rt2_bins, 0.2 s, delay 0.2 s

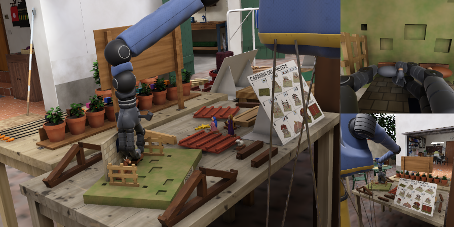R 596 334 69, 4 -4 -100, -55 83 -5, 35, tips 0 -55 177, 15 5 171, -15 -1 168. Base. Camera -525 957 554, 79 -56 -26, -60 -80 -9

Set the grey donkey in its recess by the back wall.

0 129 129 128 132 130 130 221 128 128 128 128 128 128 128 128 128 128 128 128
